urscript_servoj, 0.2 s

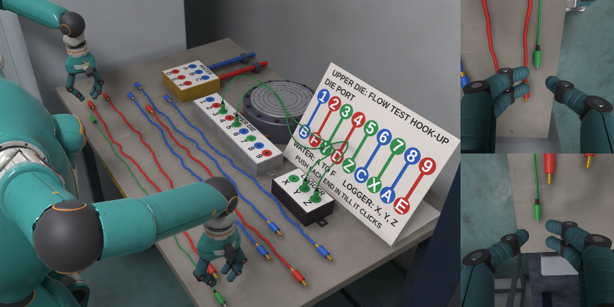R joints 41 118 -48 121 107 -64 19, 304 -466 957, 1 1 -100, 100 1 1, 20, tips 0 -19 146, 12 18 147, -12 18 147. L joints 79 103 -74 136 96 -75 51, 304 336 959, 0 0 -100, -100 1 0, 19, tips 0 19 145, 12 -18 147, -12 -17 146. Torso joints 477. Base. Camera -18 -1030 1830, 40 65 -64, 85 -53 0
servoj([0.7070, 2.0657, -0.8360, 2.1101, 1.8668, -1.1131, 0.3386]) # right
rq_move(215) # right
set_thumb([0.000, -0.019, 0.146]) # right
set_index([0.012, 0.018, 0.147]) # right
set_middle([-0.012, 0.018, 0.147]) # right
servoj([1.3830, 1.7949, -1.2892, 2.3793, 1.6798, -1.3079, 0.8983]) # left
rq_move(216) # left
set_thumb([0.000, 0.019, 0.145]) # left
set_index([0.012, -0.018, 0.147]) # left
set_middle([-0.012, -0.017, 0.146]) # left
set_torso([0.477])
set_base([0.000, 0.000, 0.0000])

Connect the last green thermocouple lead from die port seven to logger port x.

servoj([0.6873, 2.0319, -0.8439, 2.1160, 1.8216, -1.0917, 0.3703]) # right
set_index([0.012, 0.019, 0.147]) # right
servoj([1.3511, 1.7680, -1.3062, 2.3846, 1.6301, -1.2795, 0.9273]) # left
rq_move(217) # left
set_index([0.012, -0.017, 0.147]) # left
